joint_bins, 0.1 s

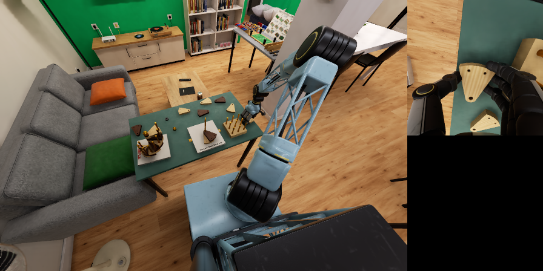R joints 46 50 19 101 -26 34 -118, 628 -365 789, 0 0 -100, -27 96 0, 61, tips 0 -40 175, 30 31 177, 0 44 178, -30 30 177. Torso joints 499. Base. Camera 10 185 1639, 54 -14 -83, -25 -97 0

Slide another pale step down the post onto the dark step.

130 121 132 130 130 133 125 78 128 128 128 128 128 128 128 128 128 128 128 128 128 128 128 128
